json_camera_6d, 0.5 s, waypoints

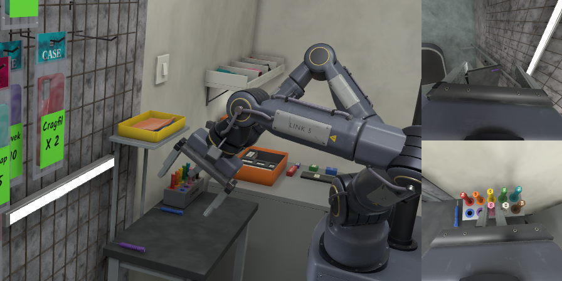R -55 102 1838, -72 56 40, 33 -23 91, 15. L -48 101 1152, -54 72 44, -77 -63 11, 110. Base. Camera 713, 10 -95 -28
{"right": {"position": [-0.055, 0.102, 1.838], "rotation": [-0.603, -0.797, 0.023, 0.334, -0.226, 0.915], "gripper": 0.015}, "left": {"position": [-0.048, 0.101, 1.152], "rotation": [-0.355, 0.275, -0.893, -0.766, -0.634, 0.109], "gripper": 0.110}, "base": [0.000, 0.000, 0.000]}

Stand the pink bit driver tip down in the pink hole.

{"right": {"position": [-0.056, 0.108, 1.839], "rotation": [-0.604, -0.797, 0.023, 0.334, -0.226, 0.915], "gripper": 0.012}, "left": {"position": [-0.048, 0.101, 1.152], "rotation": [-0.355, 0.274, -0.894, -0.765, -0.635, 0.109], "gripper": 0.110}, "base": [0.000, 0.000, 0.000]}
